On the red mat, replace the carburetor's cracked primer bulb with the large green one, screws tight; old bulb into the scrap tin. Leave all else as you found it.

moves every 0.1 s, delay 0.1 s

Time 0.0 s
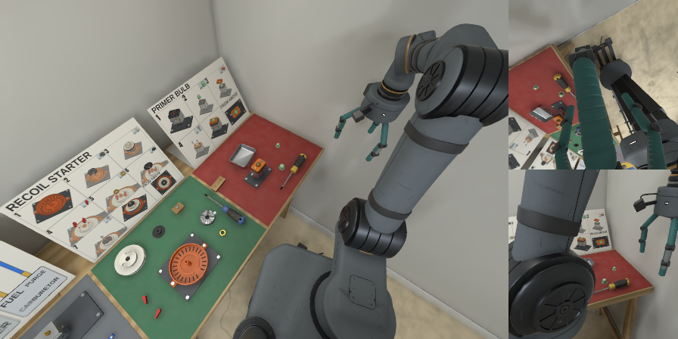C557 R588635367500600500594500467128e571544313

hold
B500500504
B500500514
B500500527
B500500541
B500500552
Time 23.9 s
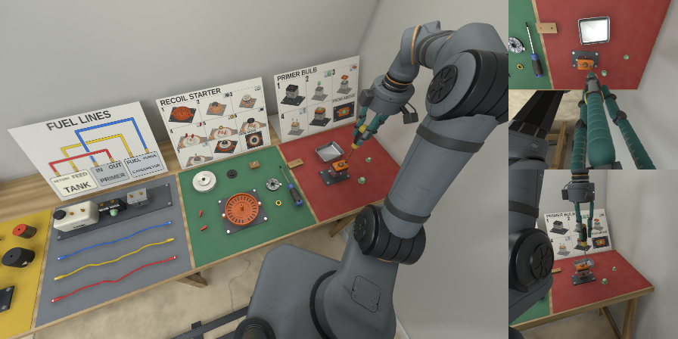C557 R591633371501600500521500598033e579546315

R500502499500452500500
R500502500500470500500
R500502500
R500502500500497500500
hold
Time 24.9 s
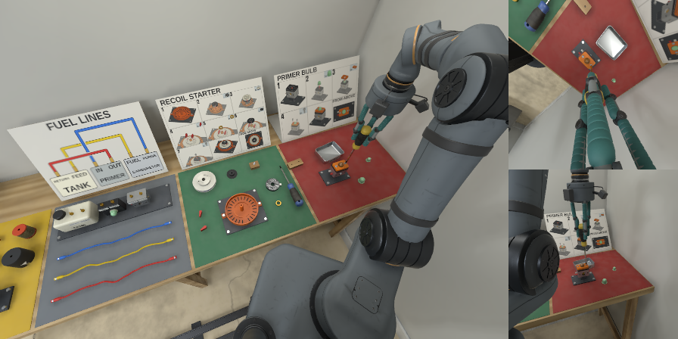C557 R591631371501600500471500596033e580546314

R500499501500551500500
R500500502499557500500
R500500501499559500500
R501500501500560499500
R501499501500560499500
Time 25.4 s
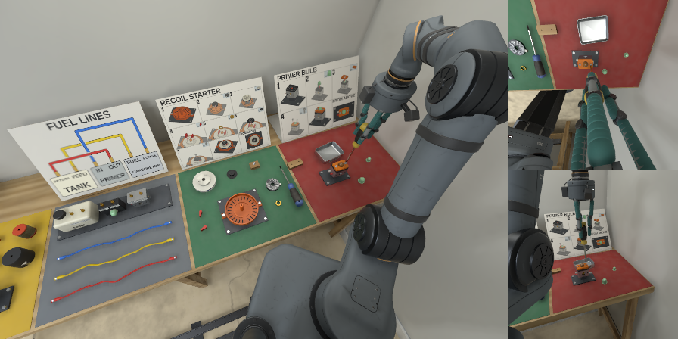C557 R591631371500600499564501577033e577546316

R501499501500560500500
R502500501500559500500
R502500500500559499500
R501500500500560499500
R501500500500560499500
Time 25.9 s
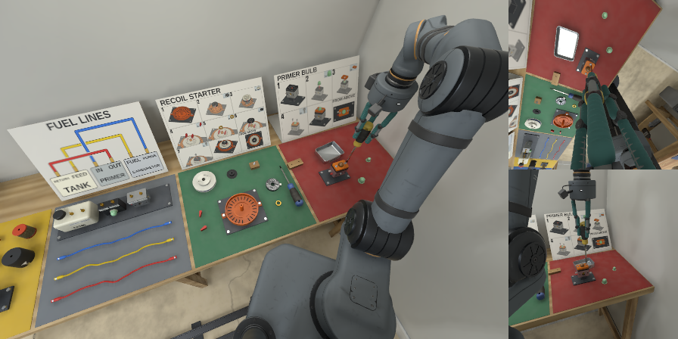C557 R592631372500600499597500476033e575546317

R501500499500560500500
R501500499500559500500
R501499498500560499500
R500499498500560499500
R500500499500560499500
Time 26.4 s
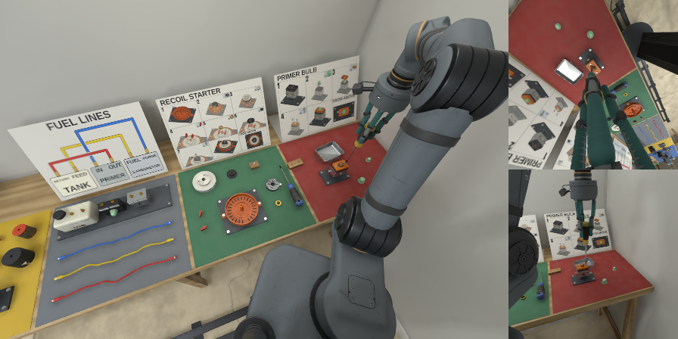C557 R592631371499600500520500402033e571546318

R500500499500560499500
R500500499500560500500
R499500498500559500500
R499505499500555499500
R499508499500544499500
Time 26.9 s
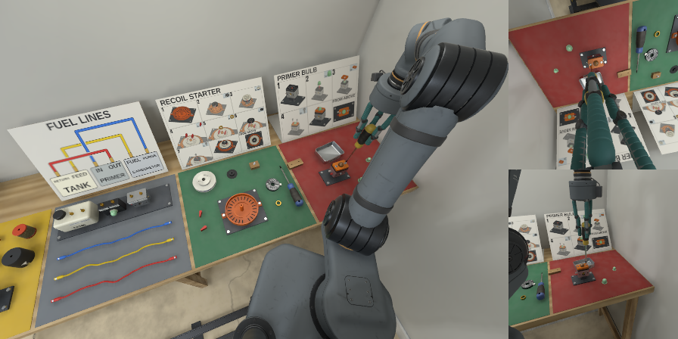C557 R592632371500600501416500446033e567546318

R499506500500508500500
R500503500499471500500
R501502501499450501500
R501502501499442501500
R501502501500440501500
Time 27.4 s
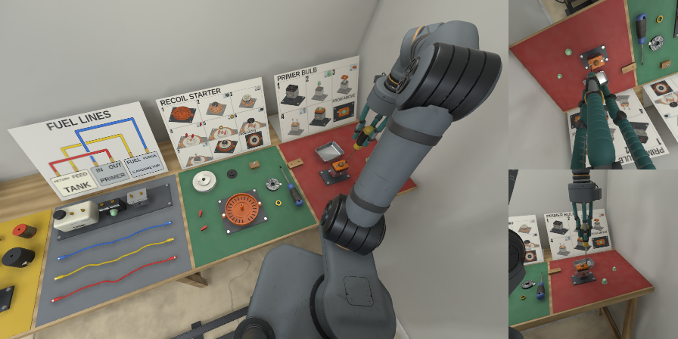C557 R593633371500600501440501420033e569546318

R500502500500439501500
R500502501500439500500
R499502501499439500500
R500502501499439500500
R500502500499440501500
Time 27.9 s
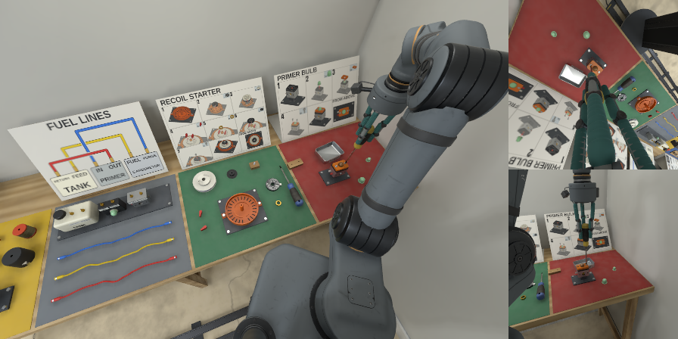C557 R592633372500600500555500416033e573546318

R500502500499439501500
R499502500499438500500
R499502500500439500500
R499502499500439500500
R499502499499439500500
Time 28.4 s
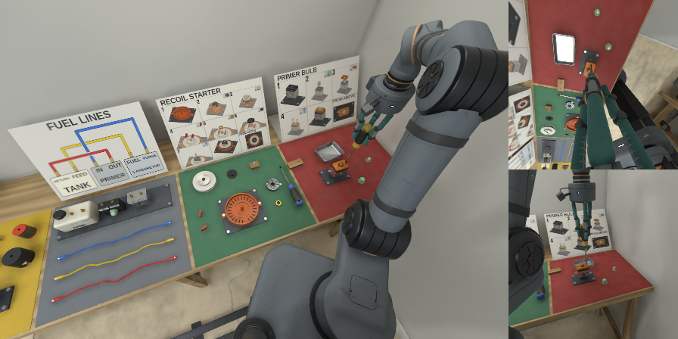C557 R592633372500600500600500501033e576546317

R499502499499439500500
R499502499499439500500
R500502498500439500500
R500502498499439500500
R500502499499440500500
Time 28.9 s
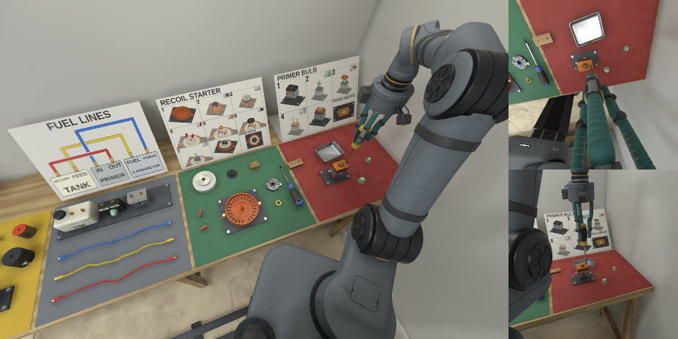C557 R591633371501600500542499591033e578546315

R500502499499444500500
R501502499500451500500
R501502499500470501500
hold
R500502500499498500500
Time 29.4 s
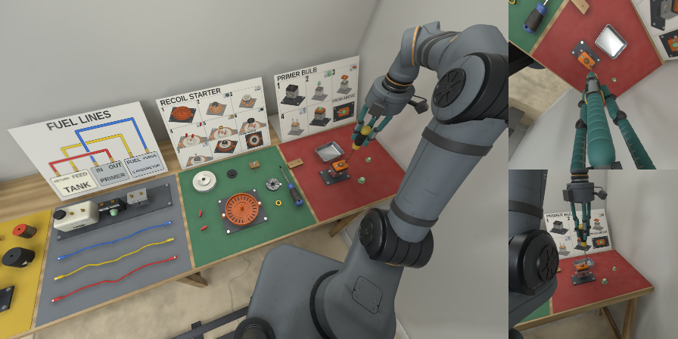C557 R591633371501600501466500594033e580546314

hold
hold
R500498500
R500494500500502500500
R500493500500519500500
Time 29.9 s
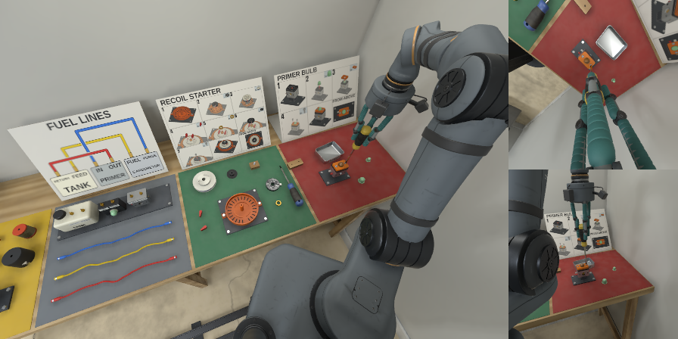C557 R591632371501600500467500594033e580546314

R500496500500539500500
R500499501500551500500
R500500502500557500500
R500500501500559500500
R501500501500560500500
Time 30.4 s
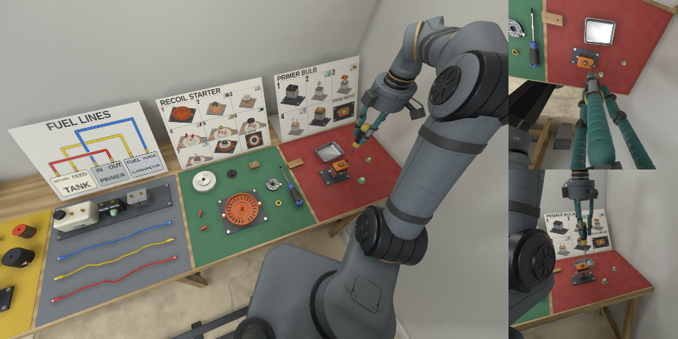C557 R591631371500600500545500589033e578546315

R501500501500560500500
R501500501500560500500
R501500500500560499500
R501499500500560499500
R501499500500560500500
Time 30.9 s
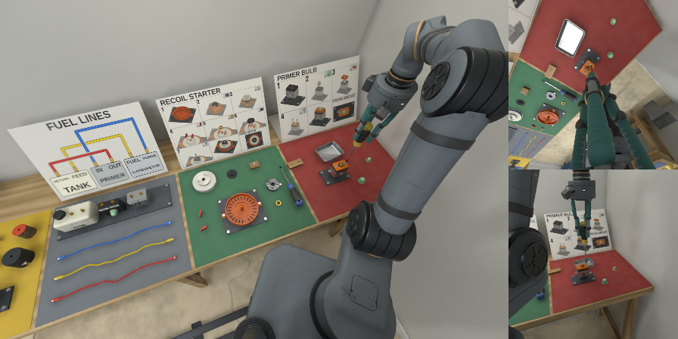C557 R592631372500600500599500487033e575546317

R501500500500560500500
R502500499500559500500
R501500499500560500500
R501500499500560499500
R500500499500559499500
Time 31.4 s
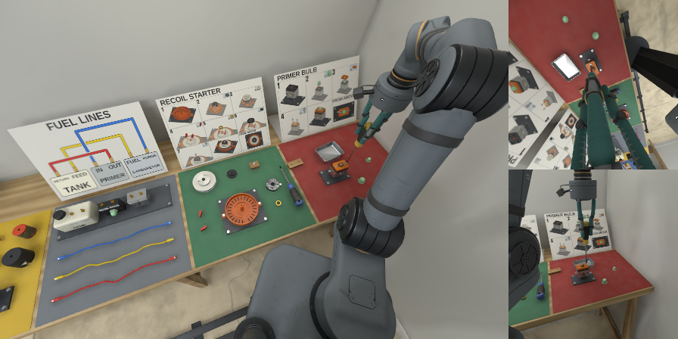C557 R592631371499600500531500405033e572546318

R500499499500560500500
R500499499500560500500
R500500499500559499500
R499501499499559499500
R498505499500555500500
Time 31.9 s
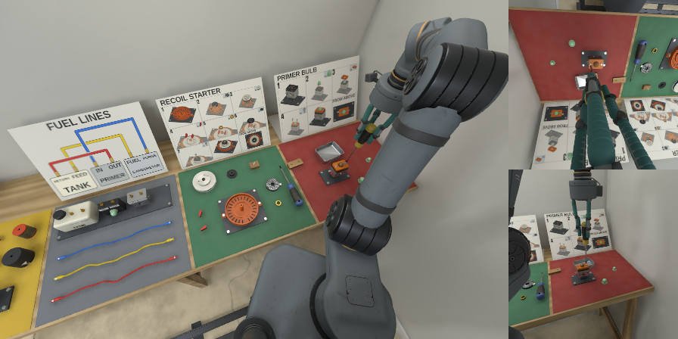C557 R592631371500600501437501423033e568546318

R499508499500544500500
R500506499500508500500
R500503500499472500500
R501502501499450500500
R501502501499442501500
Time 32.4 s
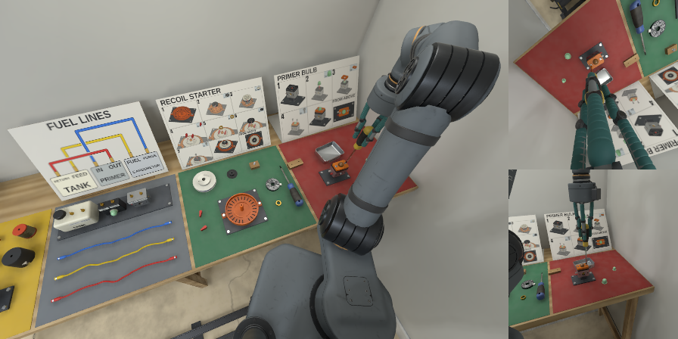C557 R592633371501600501431501428032e568546318

R501502500500439501500
R500502500500439501500
R500502501499439500500
R500502501499440500500
R500502501499439500500
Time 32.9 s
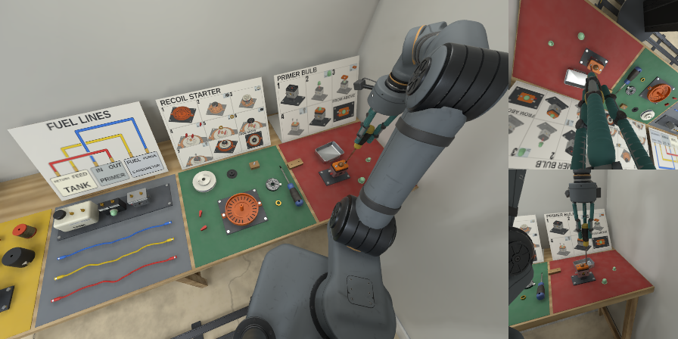C557 R592633372500600500524500403032e572546318

R500502500499439501500
R500502500499439500500
R499502500500439500500
R499502499500439500500
R499502499499439500500
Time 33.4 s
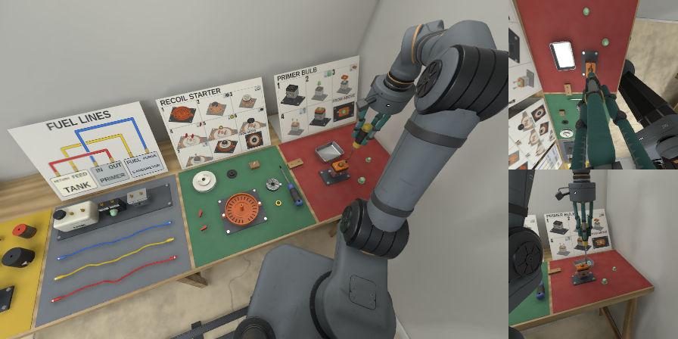C557 R592633372500600500598500479032e575546317

R500502500499439500500
R500502499499439500500
R500502499499439500500
R500502499500439500500
R500502499499439500500
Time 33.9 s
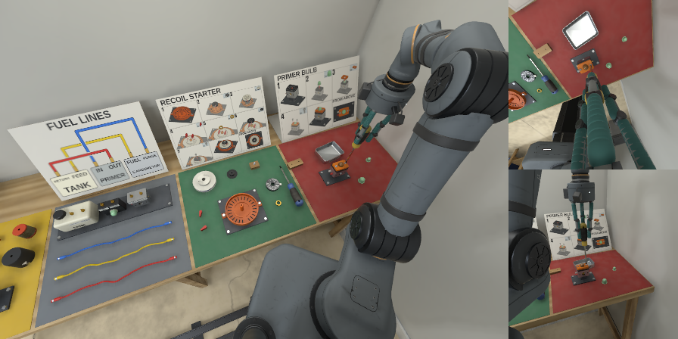C557 R591633372501600500561500579032e578546316

R500502499499440500500
R500502498500444500500
R501502498500451500500
R501502499500470500500
R500502500499489500500
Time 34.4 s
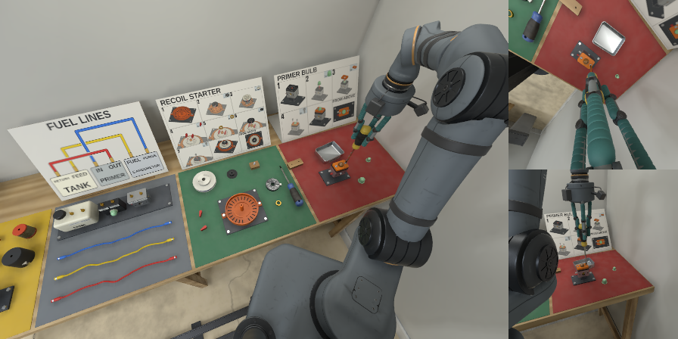C557 R591633371501600501469500595032e580546314

hold
R500502500
hold
R501498500
R501494500500503500500
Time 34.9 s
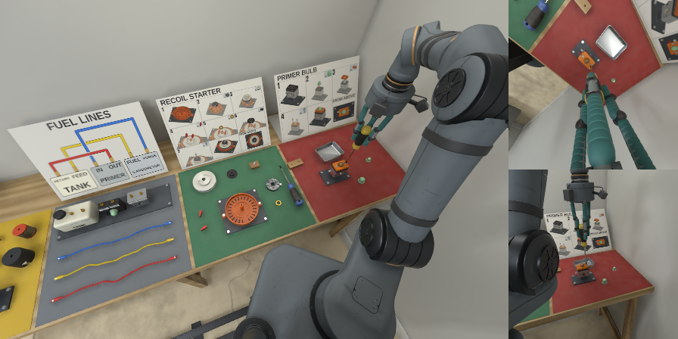C557 R591633371501600500465500594032e580546314

R501493500500519500500
R500496500500538500500
R499499501500551500500
R499500502500557500500
R500500501500560500500
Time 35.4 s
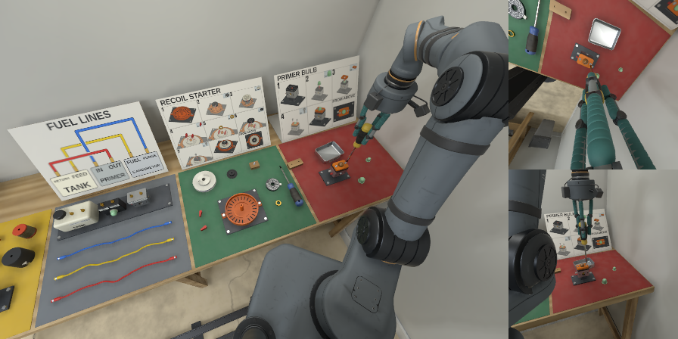C557 R591631371501600500525500597032e578546315

R501500501500560500500
R501500501500560500500
R501500501500560500500
R501499500500560500500
R501499500500559500500e491499503
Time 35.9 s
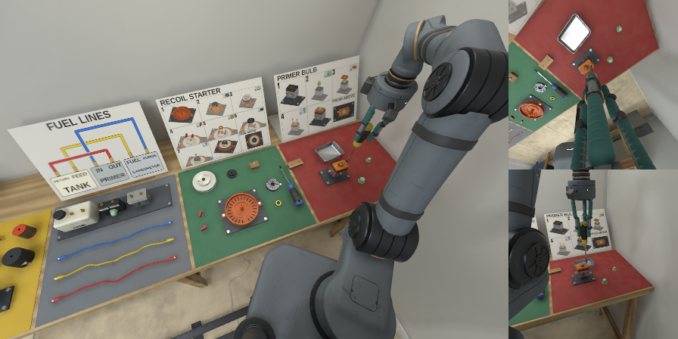C557 R592631372500600499598500520032e576546316

R501500500500560499500
R500500500500560499500
R500500499500560499500
R501500499500559500500
R501500499500560500500
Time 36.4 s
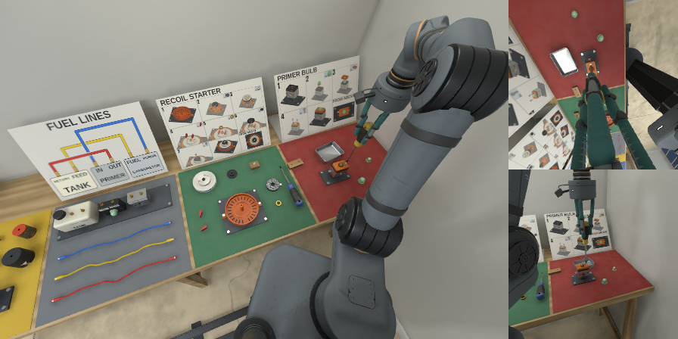C557 R592631371500600500561500421032e572546318

R501500499500560500500
R500499499500559499500
R500499499500559499500
R500500499500560500500
R500501499500559500500
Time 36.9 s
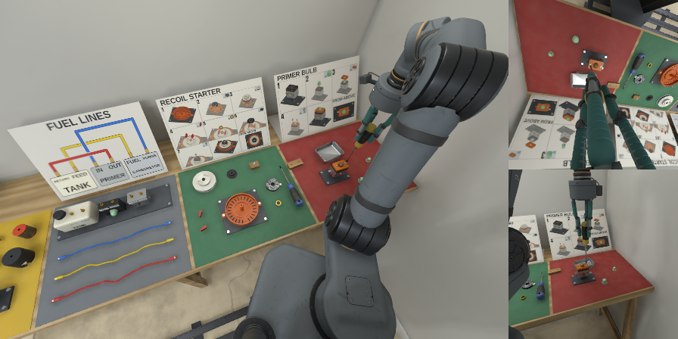C557 R592631371500600501455501411032e568546318

R500505499499555500500
R499508499499544499500
R499506500500509499500
R500503500500471500500
R501502501499450501500
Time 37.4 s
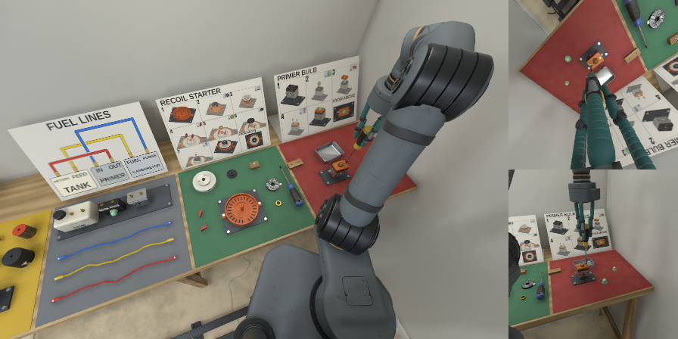C557 R592633371501600501413501450032e567547319

R501502501499442501500
R500502501499440501500
R500502500500439500500
R500502500500439500500
R500502500499439501500
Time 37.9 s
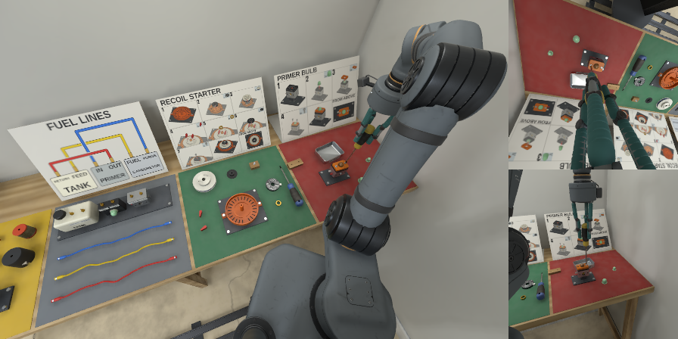C557 R592633371500600501502501400032e570546318

R500502501499439501500
R500502500499438500500
R499502500499439500500
R499502499499439500500
R500502499499439500500
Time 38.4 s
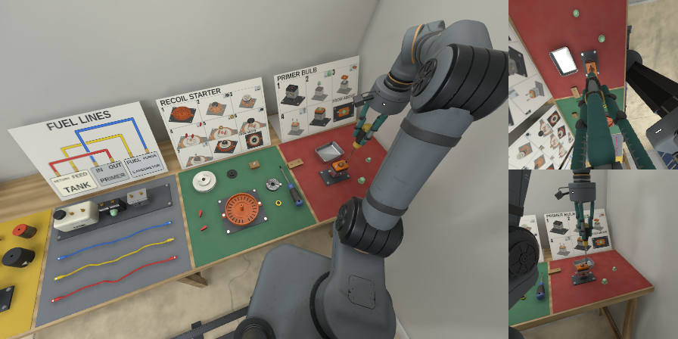C557 R592633372500600500595500468032e574546318

R500502499499439500500
R500502499499439500500
R500502499499439500500
R500502499499439500500
R500502499500439500500
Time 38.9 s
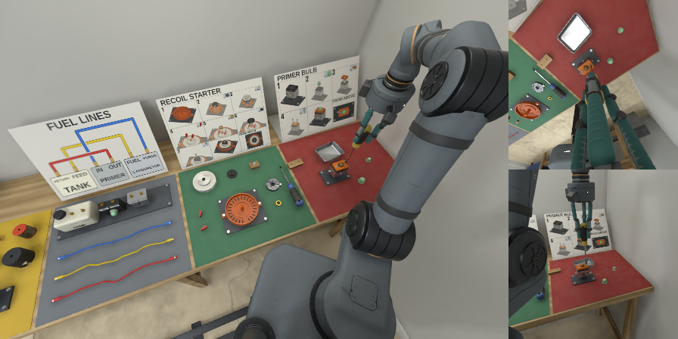C557 R591633372501600500578500563032e577546316

R500502498500438500500
R500502499499439500500
R501502499499444500500
R501502499499452500500
R501502499500470500500
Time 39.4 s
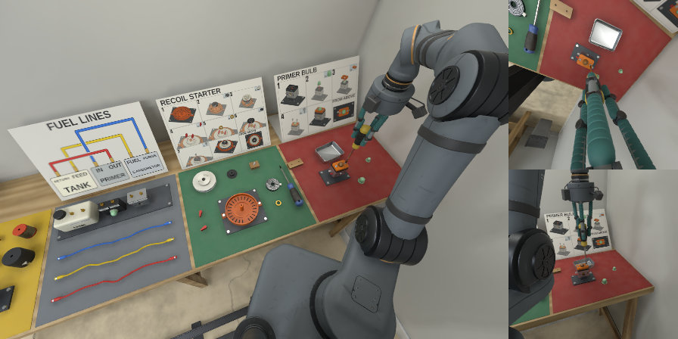C557 R591633371501600500482500598032e579546314

hold
hold
R500502500
R500501500
R501498500
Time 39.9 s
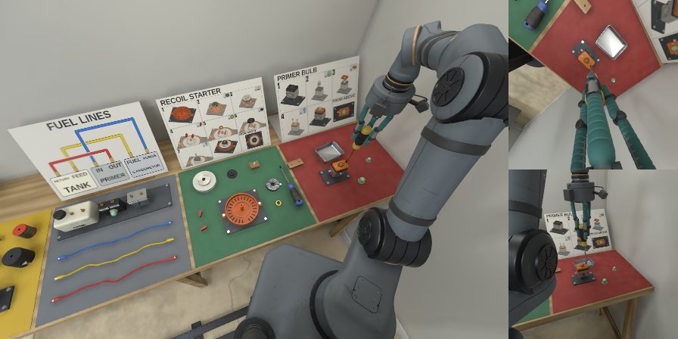C557 R591633371501600500465500594032e580546314

R501494500500503500500
R501493500500519500500
R500496500500538500500
R499499501500551500500
R499500501500557500500
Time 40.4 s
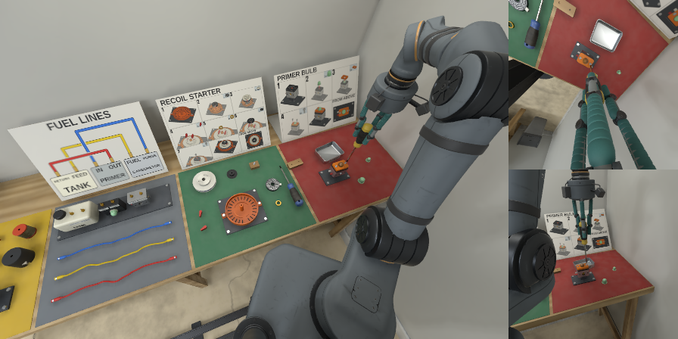C557 R591631371501600500514500599032e578546315

R500500501500559500500
R501500501500560500500
R501500501500560500500
R500500500500560500500
R500500500500560500500
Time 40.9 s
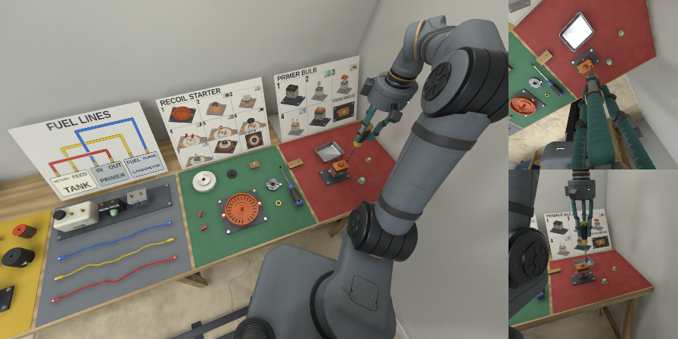C557 R592631371500600500595500531032e576546316

R501499500500560500500
R501499500500560500500
R501500500500560499500
R501500500500560499500
R501500499500560500500
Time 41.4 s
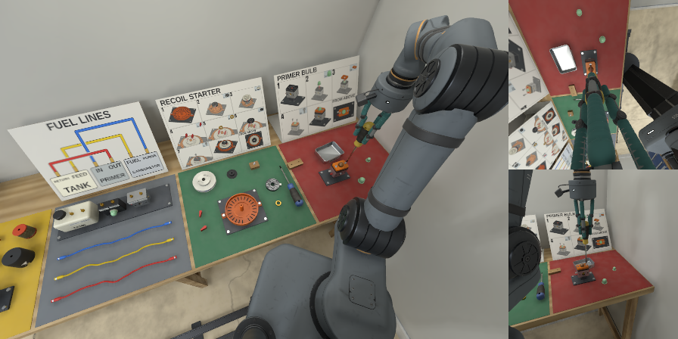C557 R592631371500600500569500428032e573546317

R501500499500560500500
R500500499500560500500
R500500500500559499500
R500499499500559499500
R500499499500560500500
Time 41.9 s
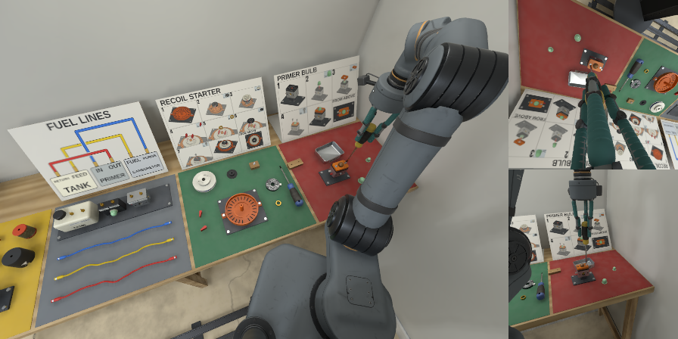C557 R592631371500600501456501410032e569546318

R499500499500559500500
R499505499499555500500
R499509500499544499500
R500507500500509499500
R500503500500472500500
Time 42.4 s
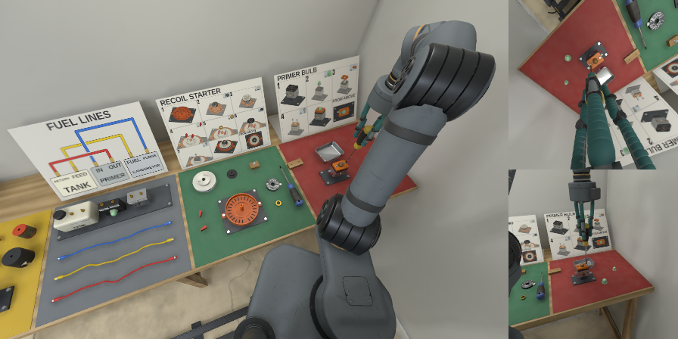C557 R592633371501600501410501456032e566547319

R501502500500450501500
R501502501499442501500
R500502501499439500500
R500502500499438500500
R500502500500439501500
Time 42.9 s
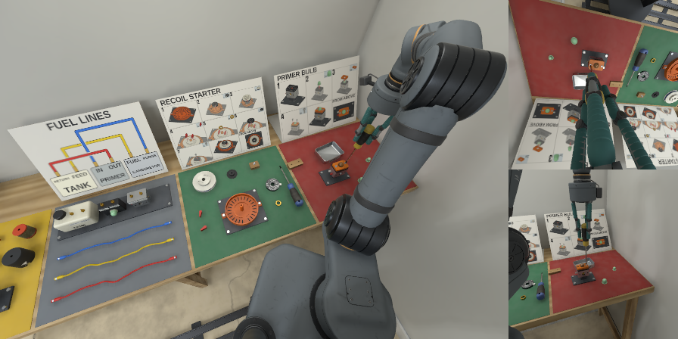C557 R592633371500600501491501400032e570546318

R501502500499439501500
R500502500499439500500
R499502500499439500500
R499502500499438500500
R500502500499439500500
